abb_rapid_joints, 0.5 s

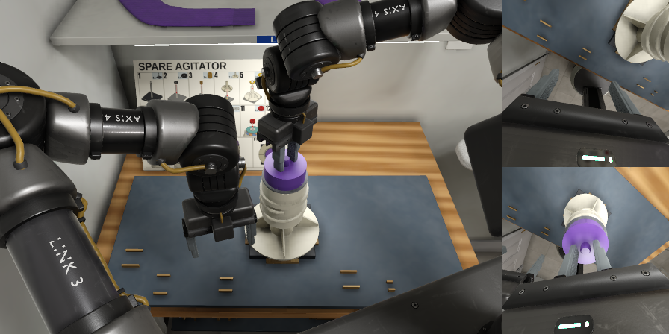R joints 123 -1 -114 89 -66 34 -24, 514 -12 265, 0 0 -100, 41 -91 0, 28. L joints 119 21 -113 126 -65 14 8, 420 150 194, 0 0 -100, -9 -100 0, 94. Torso joints 697. Base. Camera 27 221 814, 65 -22 -73, -34 -94 -2
T_ROB_R: MoveAbsJ [123.3,-1.2,-114.1,88.7,-65.9,34.0,-24.5], vmax, fine, tool0;
T_ROB_R: g_MoveTo 28.3;
T_ROB_L: MoveAbsJ [118.7,21.2,-113.3,126.4,-64.7,14.5,7.6], vmax, fine, tool0;
T_ROB_L: g_MoveTo 93.6;
Set_torso [696.7];
Set_base [0.0,0.0,0.0];

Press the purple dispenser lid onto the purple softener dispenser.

T_ROB_R: MoveAbsJ [129.1,0.7,-113.1,91.0,-66.7,38.9,-24.1], vmax, fine, tool0;
T_ROB_L: MoveAbsJ [118.7,21.1,-113.2,126.5,-64.7,14.4,7.7], vmax, fine, tool0;
Set_base [0.1,0.0,0.0];
